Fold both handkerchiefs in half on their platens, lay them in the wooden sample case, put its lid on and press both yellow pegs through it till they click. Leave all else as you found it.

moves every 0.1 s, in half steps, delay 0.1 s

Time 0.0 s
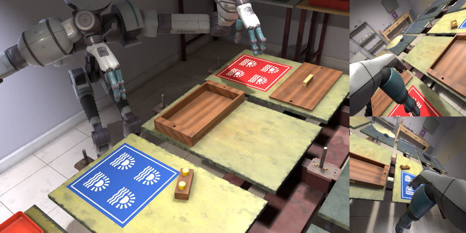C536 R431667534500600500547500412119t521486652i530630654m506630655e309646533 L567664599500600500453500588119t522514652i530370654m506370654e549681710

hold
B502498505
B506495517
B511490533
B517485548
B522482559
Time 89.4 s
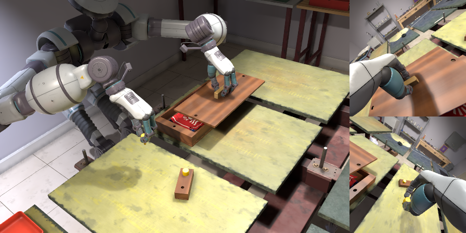C536 R460681479500600500576500435010t522542652i530575654m506570654e330662491 L531685545500600500423500564012t522459653i530426655m506426654e538674667

R484500519502496500500 L441514483e492506469
R491500511 L462522497e497512490
L477520506e500512502
L489514507e502510506
L496506504e500504502
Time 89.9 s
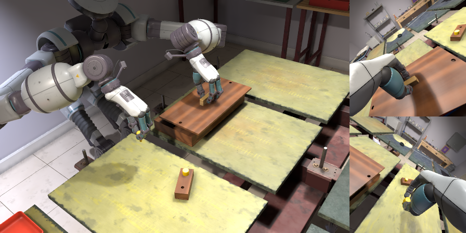C536 R457681482500600500578500437010t522542652i530575654m506570654e326662492 L519690542500600500423500564012t521459653i530426655m506426654e537676660

L498500502e500502502
L498498502t501480493e500500500
hold
R500498502
hold
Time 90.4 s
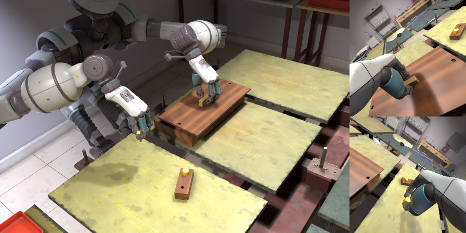C536 R457681482500600500578500437010t522542652i530575654m506570654e326662492 L518691543500600500423500564012t521459653i530426655m506426655e537677661

hold
hold
L494498506
L489500509
L485502515498500500500
L480504519
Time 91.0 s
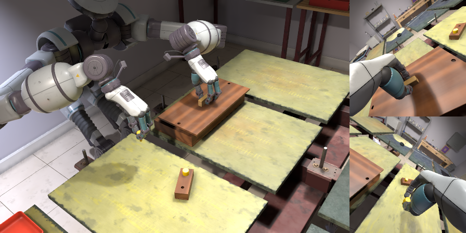C536 R457681482500600500578500437010t522542652i530575654m506570654e326662492 L517692543500600500423500564012t521459653i530426655m506426655e537677661

L482504519
L489500513
L496502506
L498506502500502500500
L498506500
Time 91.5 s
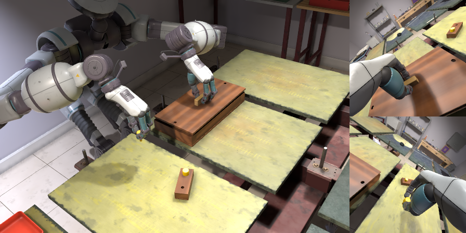C536 R457681482500600500578500437010t522542652i530575654m506570654e326662492 L514694547500600499423501564012t521459653i530426655m506426655e537680664

L498504502500500500500
L496502502
L496500500
L494498500
L494498500
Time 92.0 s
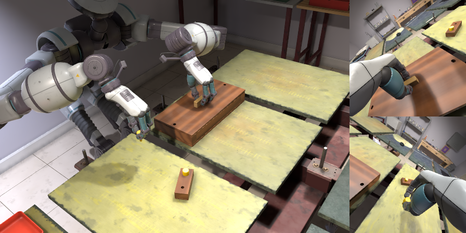C536 R457681482500600500578500437010t522542652i530575654m506570654e326662492 L513695547500600499424501564012t521459653i530426655m506426654e537680664

L494498500
L492498499e500494498
Le502494502
L496498502
L502498502
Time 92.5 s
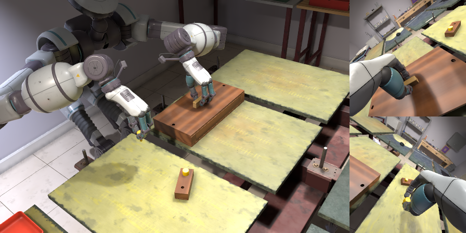C536 R457681483500600500578500437010t522542652i530575654m506570654e326662492 L512696547500600499423501564012t521459653i530426655m505426655e537680663

L506498502
hold
L504498500
hold
hold
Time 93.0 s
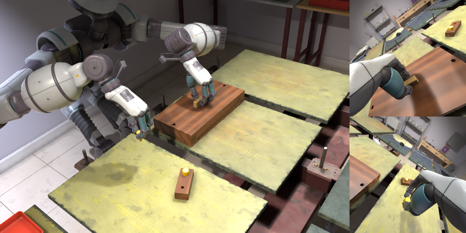C536 R456681482500600500577500437010t522542652i530575654m506570654e326662492 L513696547500600499424501564012t521459653i530426655m505426655e537680664

L500500500t501485496i500511497m501506498
L500498500t500495499i500504499m500502499
L500492500t500501500i500499500m500499500
L500484500
L500468502i500499500m500499500
L500456502t500500499i500499500m500499500
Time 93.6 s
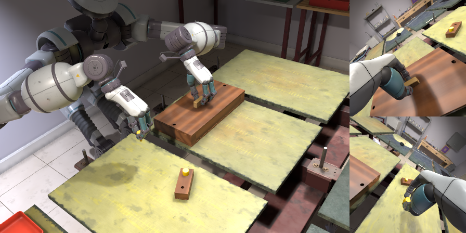C536 R457681482500600500578500437010t522542652i530575654m506570654e326662492 L513694547500600499423501564016t521461653i530425655m506424655e537679664

Rt500512496 L502458502t500502500i500497500m500497500
L506464504500502500500t500507500i500493500m500493500e504476504
R506500506 L521468516498508500500t500510501i500490500m500490500
R513500515 L542466529496514498500t500508500i500491500m500491500
R524500528 L562478547494520498500m500495500
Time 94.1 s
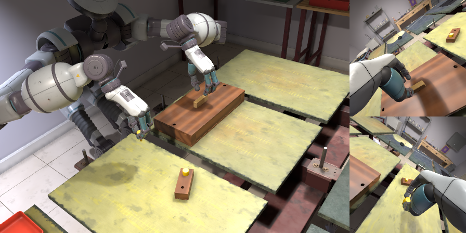C536 R457681483500600501577500437010t521542652i530575654m506570654e326662492 L516683549501600498426502567032t521468653i530416655m506416655e538674665

R529500536 L578492558492524497500
R535500541e537492493 L583500563492528497500e509518615
R537500543e541490493 L585502563492528497500e503516615
R537500543e543494493 L585500563492528497500e498516606
R537502543e545496494 L583500563494528498500e494516600
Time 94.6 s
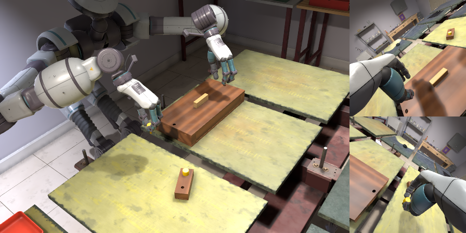C536 R467681495500600500577500437010t521542652i530575654m506570654e337661490 L539681567503600490447510584038t521471653i530413655m506413655e540678697

R537502543e544496497 L585500563492526497500e491514590
R537500543e544494495 L585500561492526497500e488514581
R537500543 L585500563492528497500e486510571
R537502543 L583500563492528497500e487506559
R535502543 L583502563494528498500
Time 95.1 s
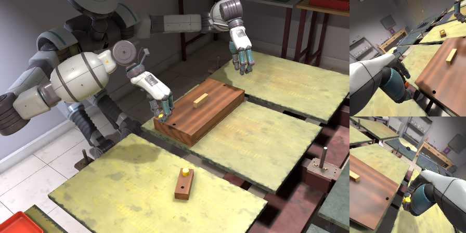C536 R475682506500600500577500437010t521542652i530575654m506570654e347660489 L560681582502599484469516594038t521471653i530413655m506413655e538681715

R535502541 L585500561494528498500
R531504537 L585502561494526498500
R526510530 L585502561494526498500
R515518517 L580502558494526498500
R508522507 L574500552494524498500e500498498
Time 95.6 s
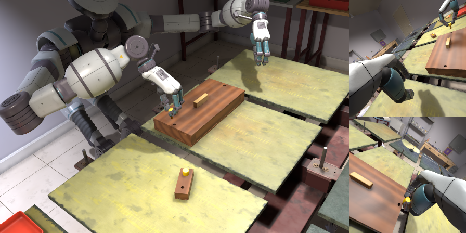C536 R484683516500600500577500437010t521542652i530575654m506570654e359660489 L583681599499597477494523597038t521471653i530413655m506413655e535684724

R502518502 L555500538496518496500
R500510502 L534500525498512498500
R498504500 L515500511500506498500
R500502500 L506500502
hold
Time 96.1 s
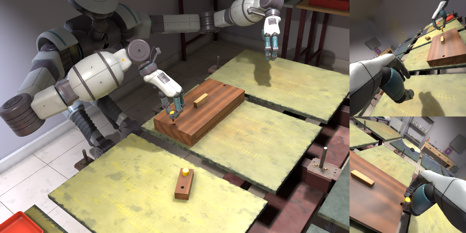C536 R484687516500600500577500437010t521542652i530575654m506570654e360661489 L593681607498597474507526596038t521471653i530413655m506413655e535683722

hold
R500500500 L500500500500500500500
hold
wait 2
R500506500496500496500
R500512500493500491500
